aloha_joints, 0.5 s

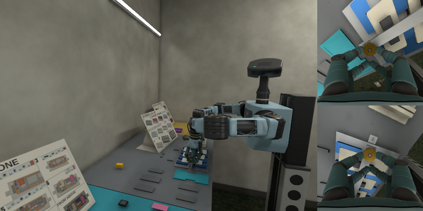R joints 75 55 -83 121 80 -90 -134, 401 -182 64, 0 0 -100, -95 -32 0, 23, tips 18 -20 131, 19 19 131, -19 6 127, -19 -8 127. L joints 95 38 -104 116 89 -79 132, 399 102 62, 0 0 -100, -58 -82 0, 23, tips 18 19 131, 19 -20 131, -19 -8 127, -19 6 127. Torso joints 643. Base. Camera 336 1069 521, 28 -95 -15, -96 -28 2
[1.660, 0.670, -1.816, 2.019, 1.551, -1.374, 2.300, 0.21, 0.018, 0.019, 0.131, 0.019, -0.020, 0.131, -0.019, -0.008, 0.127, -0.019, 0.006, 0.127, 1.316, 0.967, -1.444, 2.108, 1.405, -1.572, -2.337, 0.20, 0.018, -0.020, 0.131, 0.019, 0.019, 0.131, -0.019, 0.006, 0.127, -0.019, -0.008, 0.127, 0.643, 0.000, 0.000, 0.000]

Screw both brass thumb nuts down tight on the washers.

[1.669, 0.668, -1.820, 1.941, 1.575, -1.367, 0.881, 0.07, 0.018, 0.011, 0.128, 0.019, -0.006, 0.126, -0.019, -0.007, 0.126, -0.019, 0.005, 0.126, 1.299, 0.947, -1.405, 2.027, 1.399, -1.590, -1.065, 0.07, 0.018, -0.010, 0.128, 0.019, 0.005, 0.126, -0.019, 0.005, 0.126, -0.019, -0.007, 0.127, 0.641, 0.000, 0.000, -0.001]
